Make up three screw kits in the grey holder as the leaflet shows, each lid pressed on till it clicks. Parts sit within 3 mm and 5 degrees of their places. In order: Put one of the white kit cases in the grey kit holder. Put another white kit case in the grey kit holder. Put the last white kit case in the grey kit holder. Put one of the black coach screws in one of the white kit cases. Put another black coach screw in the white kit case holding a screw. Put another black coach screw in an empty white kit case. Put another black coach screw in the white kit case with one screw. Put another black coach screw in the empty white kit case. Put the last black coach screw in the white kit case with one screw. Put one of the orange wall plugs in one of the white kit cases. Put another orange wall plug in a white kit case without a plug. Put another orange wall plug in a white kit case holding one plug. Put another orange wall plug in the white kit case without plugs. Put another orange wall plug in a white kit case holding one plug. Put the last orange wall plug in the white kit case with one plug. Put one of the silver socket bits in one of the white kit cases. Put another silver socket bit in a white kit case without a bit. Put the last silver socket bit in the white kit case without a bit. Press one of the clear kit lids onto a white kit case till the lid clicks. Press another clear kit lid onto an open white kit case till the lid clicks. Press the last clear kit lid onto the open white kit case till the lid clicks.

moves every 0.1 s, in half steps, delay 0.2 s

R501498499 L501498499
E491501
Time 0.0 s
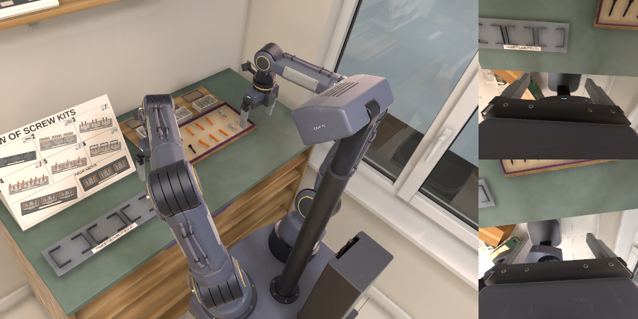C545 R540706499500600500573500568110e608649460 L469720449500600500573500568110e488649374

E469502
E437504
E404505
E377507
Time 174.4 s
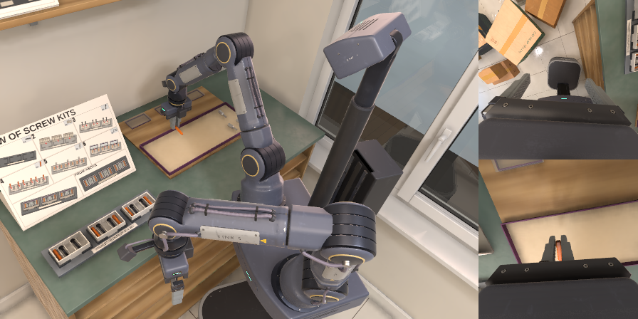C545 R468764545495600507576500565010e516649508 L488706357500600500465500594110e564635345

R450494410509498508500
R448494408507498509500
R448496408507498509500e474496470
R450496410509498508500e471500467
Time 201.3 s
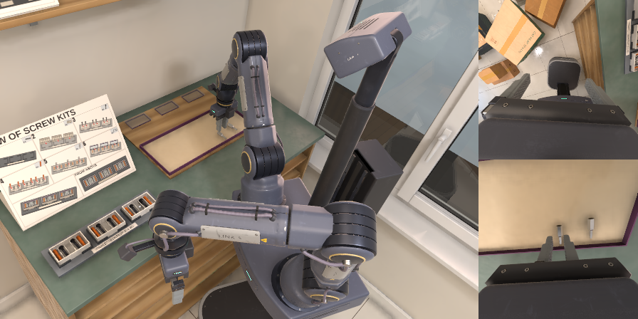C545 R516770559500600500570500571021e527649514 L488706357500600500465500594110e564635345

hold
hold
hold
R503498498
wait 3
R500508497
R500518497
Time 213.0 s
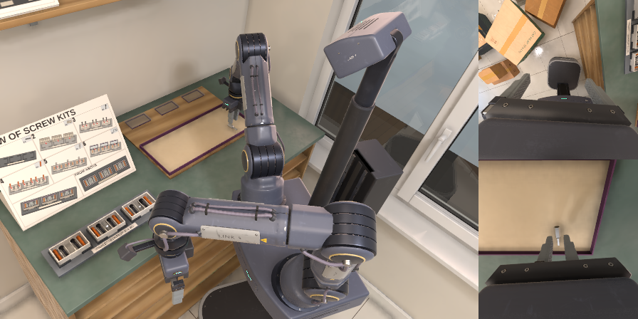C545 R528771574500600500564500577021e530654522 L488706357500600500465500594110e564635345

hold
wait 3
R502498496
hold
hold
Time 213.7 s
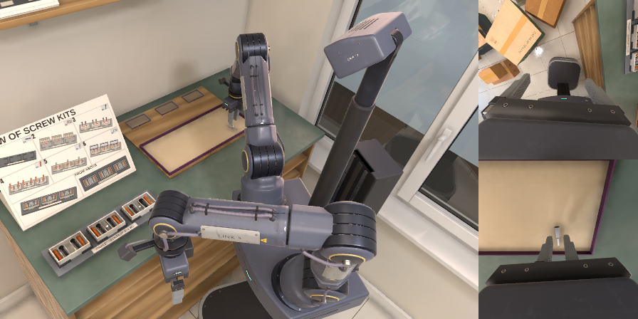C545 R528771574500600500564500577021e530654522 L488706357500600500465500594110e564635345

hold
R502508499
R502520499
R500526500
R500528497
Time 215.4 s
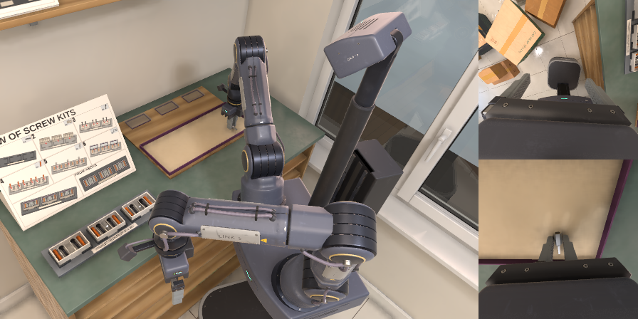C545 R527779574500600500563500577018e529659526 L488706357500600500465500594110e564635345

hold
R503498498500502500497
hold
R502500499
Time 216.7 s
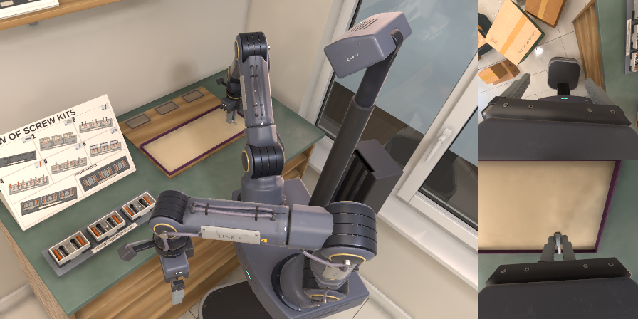C545 R524768570500600500564500577014e529652519 L488706357500600500465500594110e564635345

R430488418500502500500
R428494414
R429498416498502501500
R426498413
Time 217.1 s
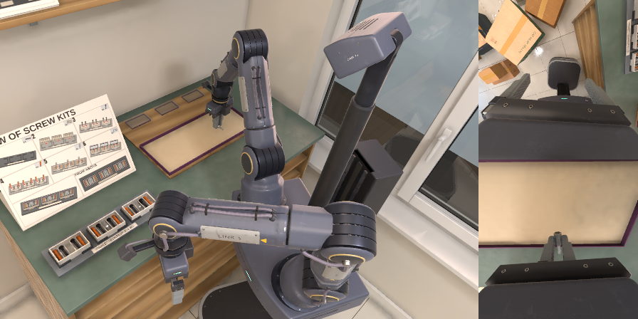C545 R510764553500600501565499576014e527645508 L488706357500600500465500594110e564635345

R429498416
R429498416500502500500
R429498416
R429498416
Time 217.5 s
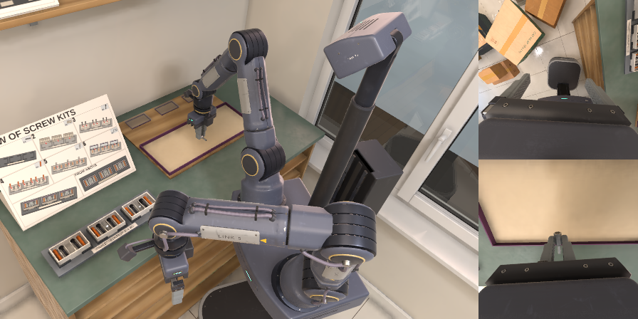C545 R494764535500600500565500576014e525642502 L488706357500600500465500594110e564635345

R428500414498502501500
R430500418
R430498418e468510495
R428498414500502500500
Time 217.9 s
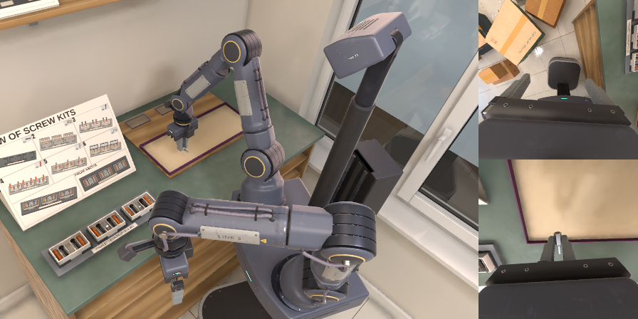C545 R478765517500600500566500575014e520642499 L488706357500600500465500594110e564635345

R427498417
R428498414500502503500
R429498416500502503500
R429498416500502500500
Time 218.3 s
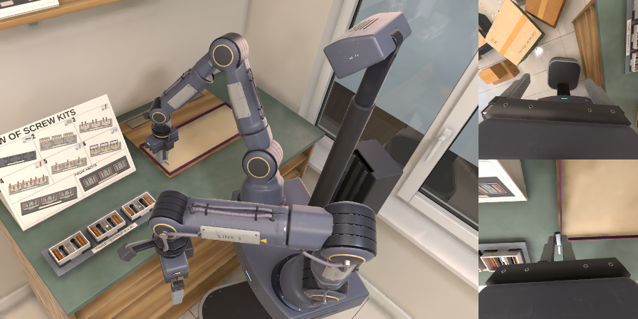C545 R462764498501600500567499574014e512644497 L488706357500600500465500594110e564635345

R427498417500502500500
R430498418
R430498418
R428498414498502501500
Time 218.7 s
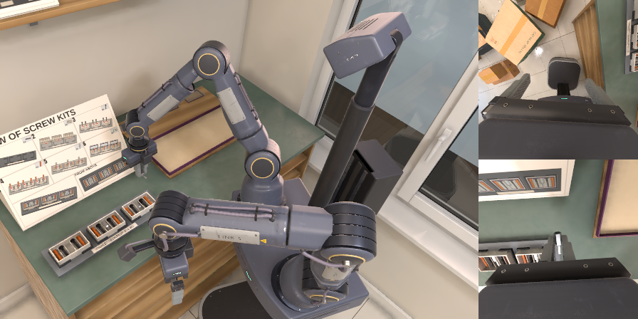C545 R444764478501600501568499573014e498650489 L488706357500600500465500594110e564635345

R430498418e448536462
R429498416e448540460
R429498419501502502500e449542454
R430498418
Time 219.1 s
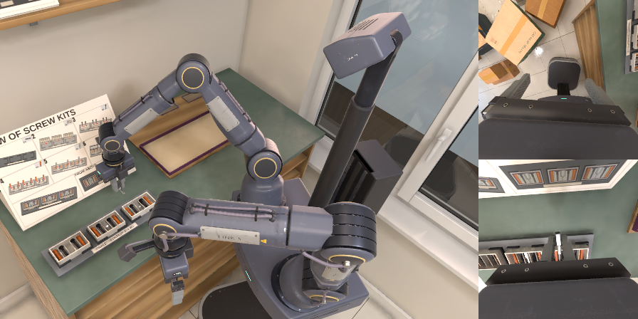C545 R428764459501600500569500572014e486657480 L488706357500600500465500594110e564635345

R430500418
R431500412498502501500
R434498409
R450498407
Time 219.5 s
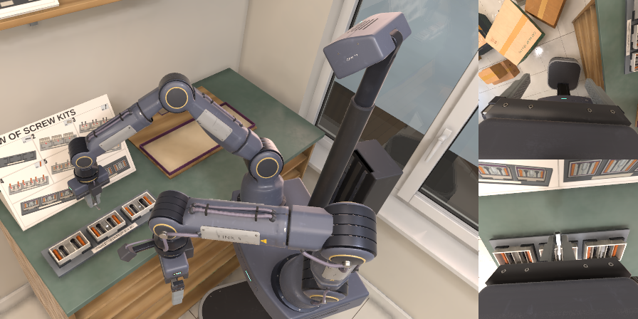C545 R414765444501600501570499571014e478665471 L488706357500600500465500594110e564635345

R464500399
R487504406
R503510416
R508518445
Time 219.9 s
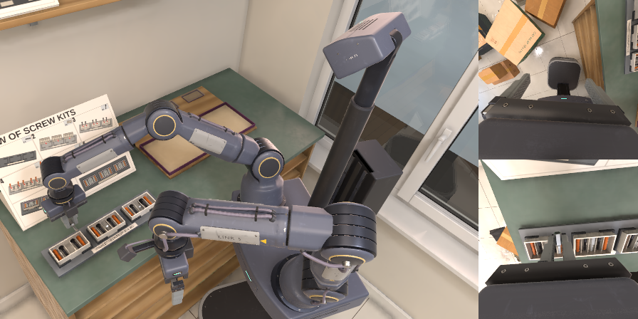C545 R404765423501600500570500571014e471677456 L488706357500600500465500594110e565635345

R507522469500502500500
R503514490
R502504499498500501500
hold
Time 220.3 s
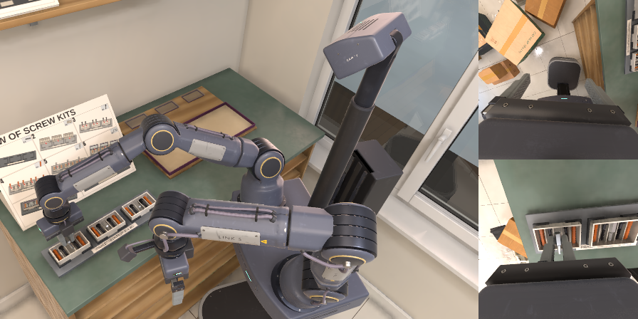C545 R405769412501600500571499570014e470682447 L488706357500600500465500594110e565635345

hold
R503498500
hold
R501500502
R500504503
R500510503
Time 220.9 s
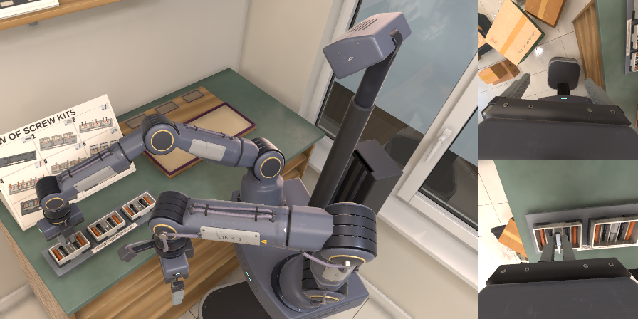C545 R405769412500600500571500570014e470683448 L488706357500600500465500594110e565635345

R501516502
R503520500
R503522500
R503516500501500502507
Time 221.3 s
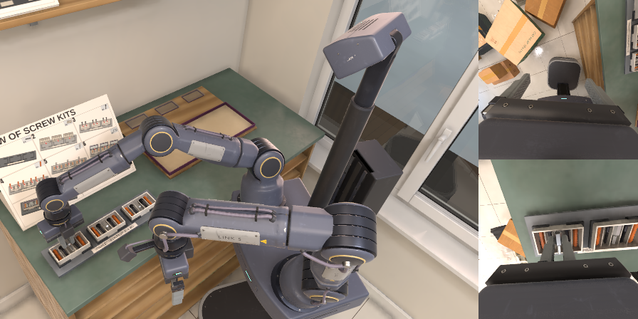C545 R405772412500600500571500571014e469684447 L488706357500600500465500594110e565635345

R501506502
R503500500500500500500
hold
hold
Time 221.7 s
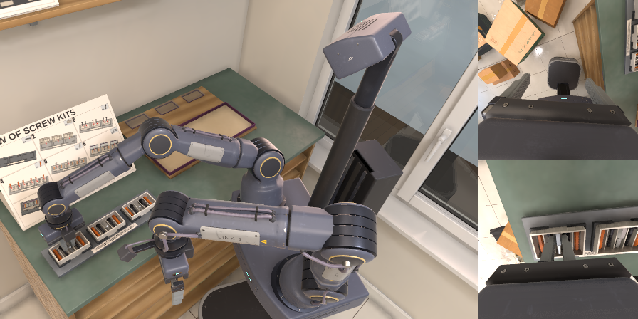C545 R405775412500600500571500570014e469686447 L488706357500600500465500594110e565635345

hold
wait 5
R502498503
hold
hold
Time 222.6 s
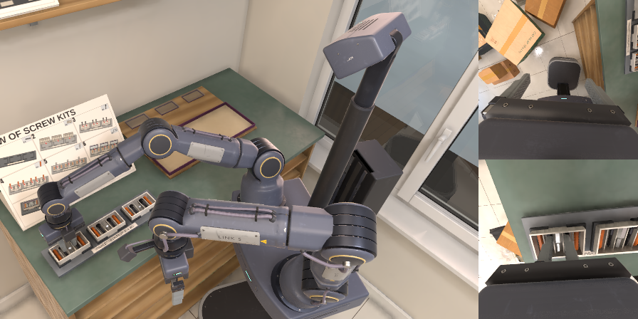C545 R405775412500600500571500570021e469686447 L488706357500600500465500594110e565635345

hold
R502482499
R502468503500500500540
R509460518500500500540
R519462541500500500540
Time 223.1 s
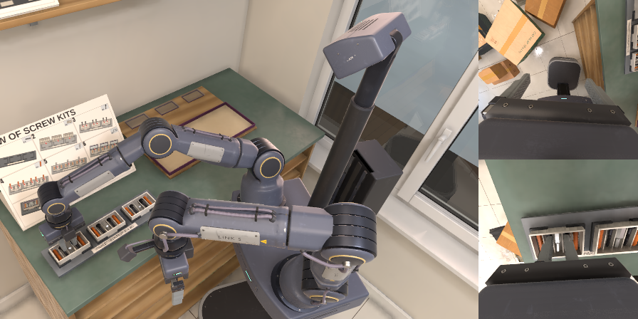C545 R405773412500600500571500570021e469684447 L488706357500600500465500594110e565635345

R530470571501500502540
R537482593501500502540
R542488605501500502540e525448574
R544494608503500500540
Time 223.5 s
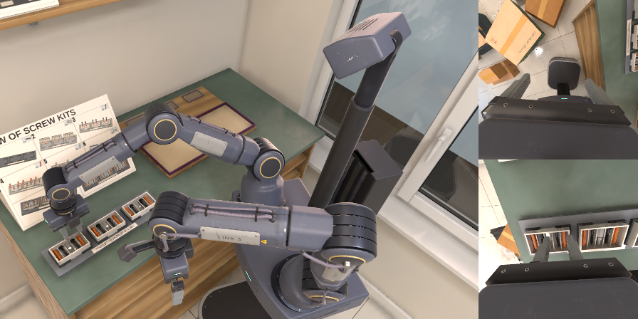C545 R408767421499600501571500571039e472675454 L488706357500600500465500594110e565635345

R546496607503500500540
R546498607501500502527
R544498608
R544498608
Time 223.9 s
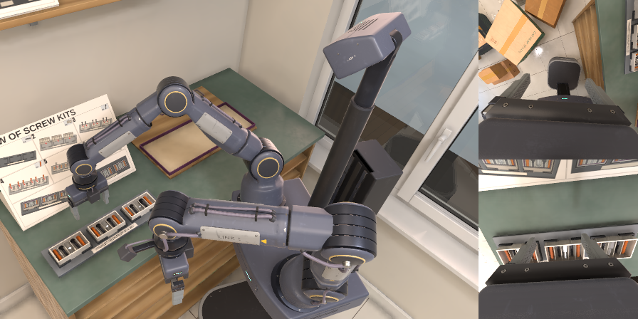C545 R417766444498600502571500571097e479664469 L488706357500600500465500594110e565635345

R543498603503500500500
R543498603
R544498605
R544498608501500502500
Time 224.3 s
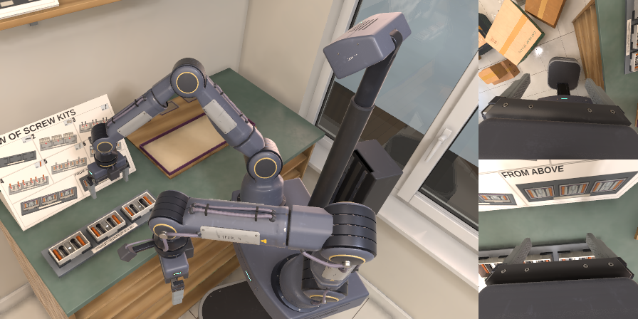C545 R426766467497600502571500571110e487657482 L488706357500600500465500594110e564635345

R543498606
R544498608
R543498603503500500500
R543498606
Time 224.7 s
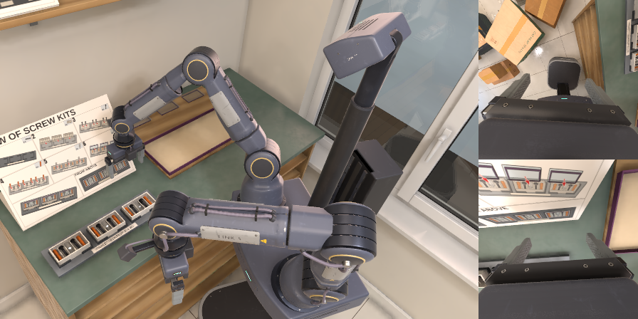C545 R435766490496600503571500571110e495653492 L488706357500600500465500594110e564635345

R540498609501500502500
R534498611501500502500e526506543
R524498608503500500500e518514542
R513498614503500500500
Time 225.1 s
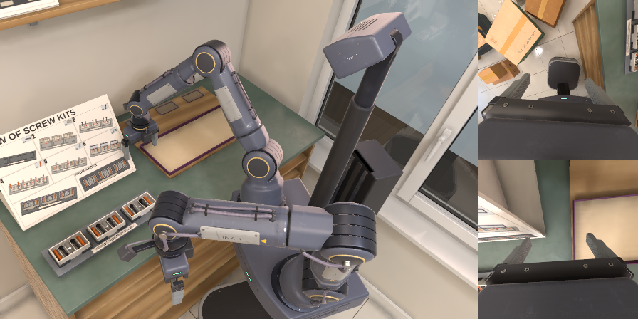C545 R444765516495600504571501571110e503653502 L488706357500600500465500594110e564635345

R495498611502500503500
R480498610
R462498604
R449500596501500502500
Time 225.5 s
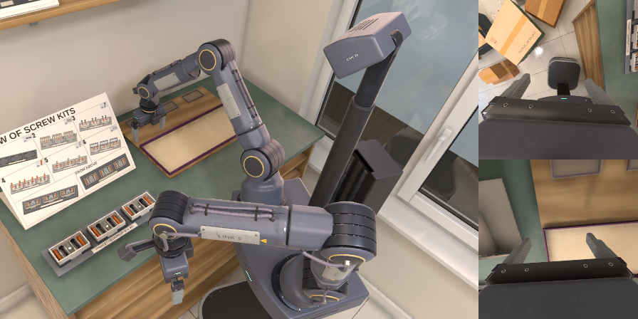C545 R445765541494600506571500571110e502660511 L488706357500600500465500594110e564635345

R444508590504500502500
R447516578
R464522554
R479522529
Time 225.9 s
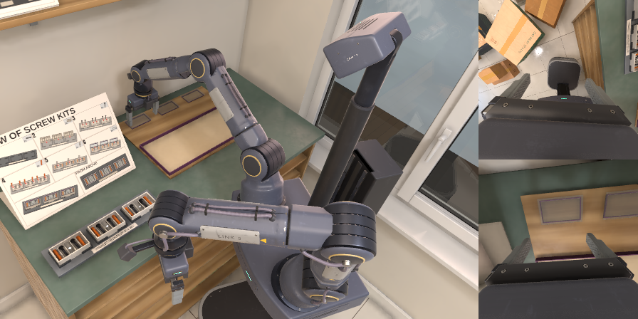C545 R435766559494600506570500571110e496672517 L488706357500600500465500594110e564635345

R495512509
hold
hold
hold
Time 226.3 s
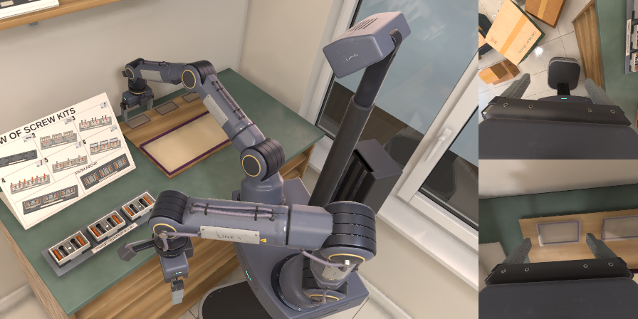C545 R429771567494600507570500571110e491683520 L488706357500600500465500594110e564635345

hold
hold
hold
R502496499
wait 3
R503514500
R503528500500500503500
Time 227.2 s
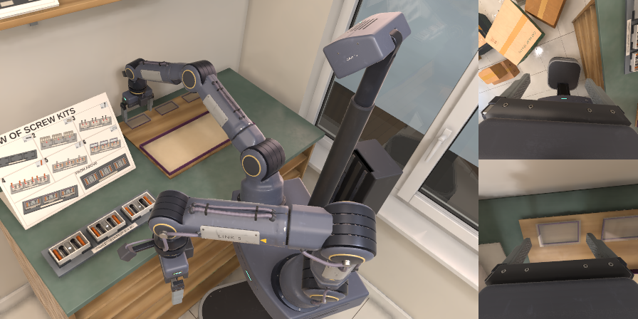C545 R429771567493600507571500571110e492683520 L488706357500600500465500594110e564635345

R501534502
R501528502
R501516502
R502504499
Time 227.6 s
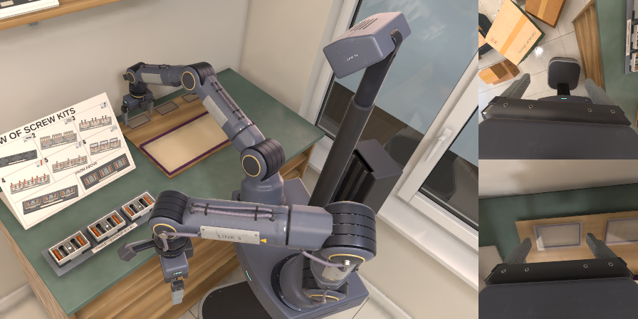C545 R429776568493599507571500571110e491686521 L488706357500600500465500594110e564635345

hold
R503496498500500500460
R502498499500500500460
R502498499500500500460
hold
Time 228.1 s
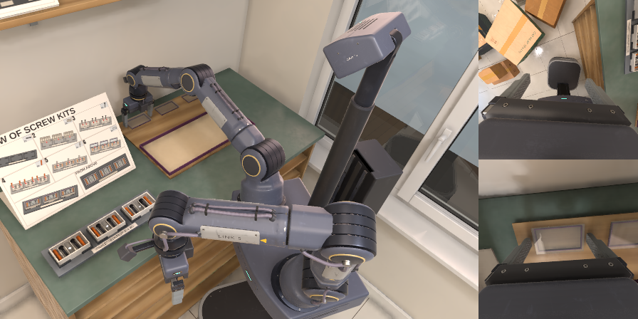C545 R429778568492599507571500571110e491687521 L488706357500600500465500594110e564635345

R503496498500500500490
R503496498500500500490
R503498500500500500490
R503498500
hold
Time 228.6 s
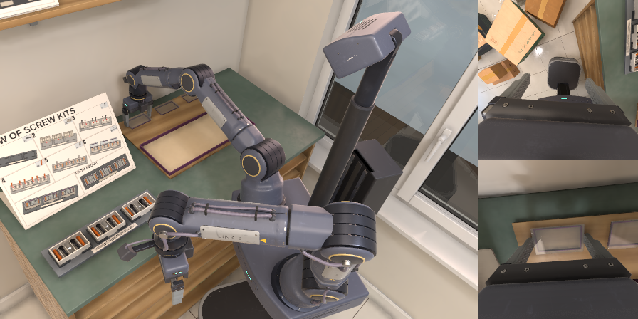C545 R429778568493600507571500571100e490687521 L488706357500600500465500594110e564635345

hold
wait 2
R502482499
R503464498
R510446487
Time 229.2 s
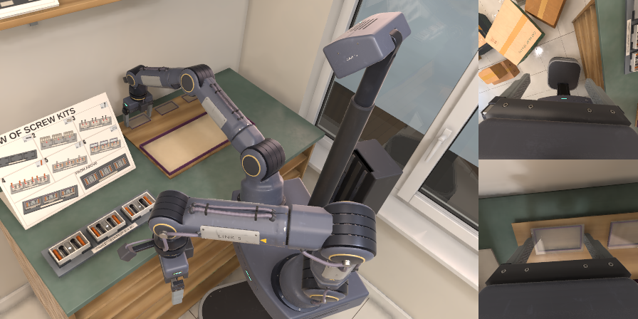C545 R429778568493600507571500571100e490688521 L488706357500600500465500594110e564635345

R521438471
R536446449
R550460428
R556478413
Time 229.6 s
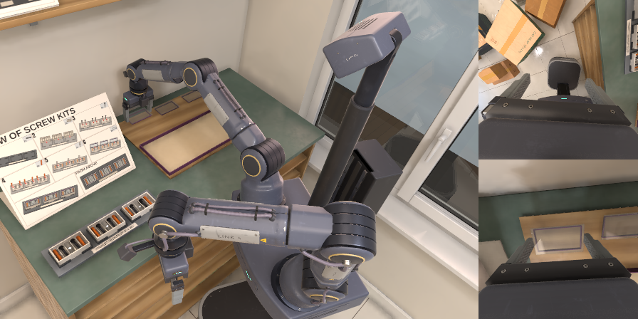C545 R431767564493599507571500571100e495674517 L488706357500600500465500594110e564635345

R555490408e541430468
R546496400
R535498396
R518498394
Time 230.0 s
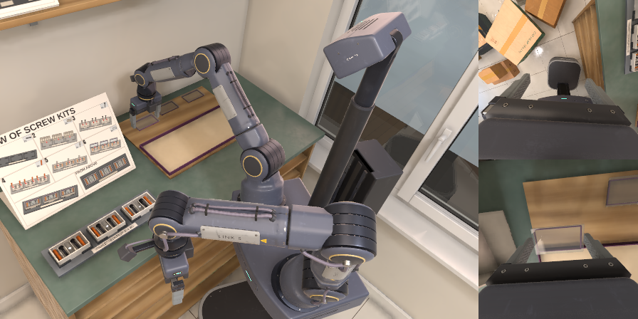C545 R441764548492599507571500571100e502661512 L488706357500600500465500594110e564635345

R505498389
R492498392
R482498392
R473498397
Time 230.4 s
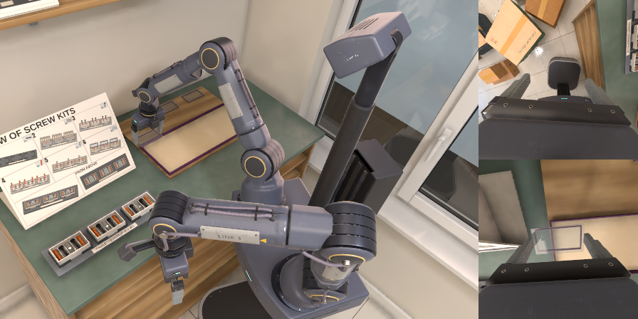C545 R445764522493599507571500571100e504651501 L488706357500600500465500594110e564635345

R467498394
R464498396
R464498396
R464498399e467512465
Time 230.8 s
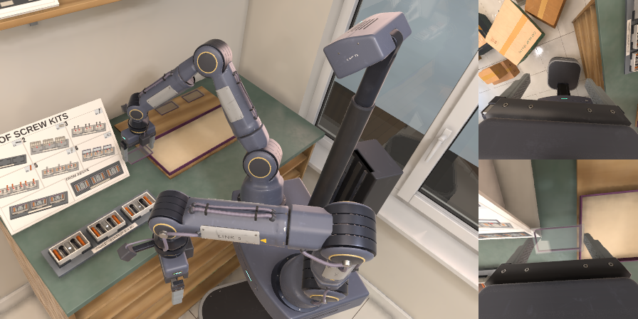C545 R439764500493600507571500571100e499651493 L488706357500600500465500594110e564635345

R464498399e467514465
R462498397
R462498397
R464498399
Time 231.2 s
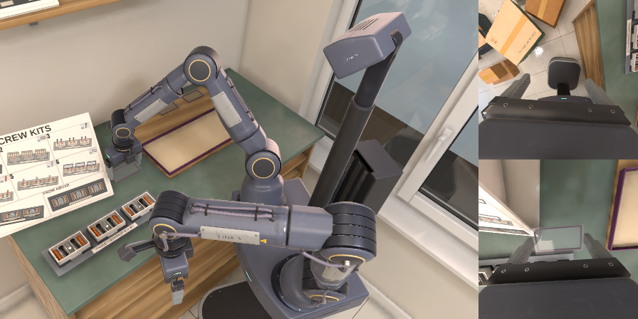C545 R431764478493600507571500571100e491653484 L488706357500600500465500594110e564635345

R464498399
R465498398
R465498398
R464498399
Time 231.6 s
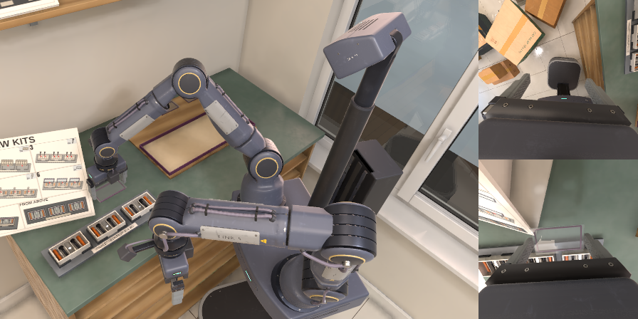C545 R424764458493600507571500571100e486657476 L488706357500600500465500594110e564635345

R463500402
R464502399
R465502400
R467506406
